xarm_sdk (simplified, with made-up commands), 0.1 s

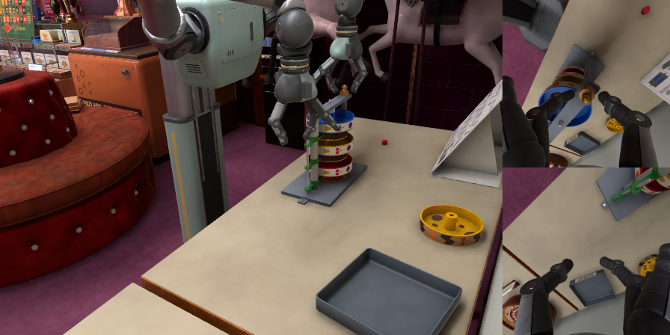R 512 -318 1047, -1 0 -100, 51 86 -1, 41, tips 0 -30 145, 23 102 129, 0 29 147, -23 98 133. L 471 56 1062, 1 -4 -100, 86 50 -1, 36, tips 0 28 145, 23 -102 129, 0 -25 146, -23 -102 129. Base. Camera 942 -1075 1385, -54 73 -43, 82 57 -6
right.set_servo_cartesian([512.4, -317.9, 1046.9, -179.7, -0.4, 149.2])
right.set_gripper_position(275)
right.move_thumb(0.0, -29.8, 145.0)
right.move_index(23.0, 102.4, 129.3)
right.move_middle(0.0, 28.7, 146.7)
right.move_ring(-23.0, 98.2, 133.0)
left.set_servo_cartesian([470.9, 55.9, 1062.5, -179.1, 2.5, 120.2])
left.set_gripper_position(241)
left.move_thumb(0.0, 28.1, 144.7)
left.move_index(23.0, -102.0, 129.4)
left.move_middle(0.0, -25.4, 146.1)
left.move_ring(-23.0, -102.2, 129.0)
base.move(0.0, 0.0, 0.0)

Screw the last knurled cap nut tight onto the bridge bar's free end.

right.set_servo_cartesian([512.5, -318.0, 1046.8, -179.6, -0.4, 149.2])
right.set_gripper_position(276)
right.move_thumb(0.0, -29.9, 144.2)
right.move_index(23.0, 102.3, 129.4)
right.move_middle(0.0, 29.1, 146.2)
right.move_ring(-23.0, 101.9, 129.4)
left.set_servo_cartesian([470.7, 54.9, 1061.8, -178.2, 1.8, 142.2])
left.set_gripper_position(246)
left.move_thumb(0.0, 28.0, 144.7)
left.move_index(23.0, -101.6, 129.8)
left.move_middle(0.0, -25.8, 146.0)
left.move_ring(-23.0, -102.3, 128.9)
base.move(0.2, -0.2, 0.0)
